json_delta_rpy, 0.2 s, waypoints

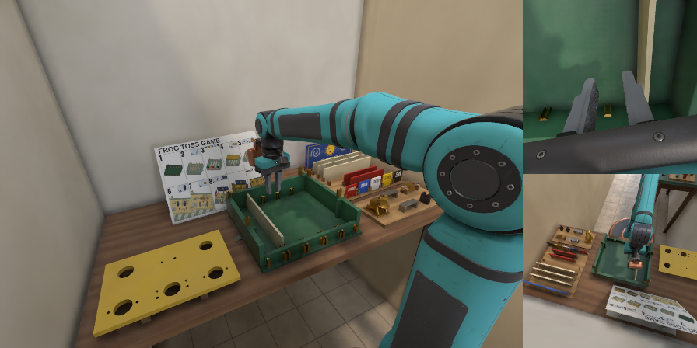R 581 5 946, 1 1 -100, -13 99 1, 27. Base. Camera -73 333 1354, 83 -36 -43, -43 -90 -6

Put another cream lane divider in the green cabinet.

{"arm": {"position": {"x": 19.4, "y": -60.4, "z": 1.6}, "rotation": {"roll": -0.5, "pitch": 0.0, "yaw": 10.0}}, "base": {"forward": 0.0, "left": -0.1, "turn_left": 0.0}}
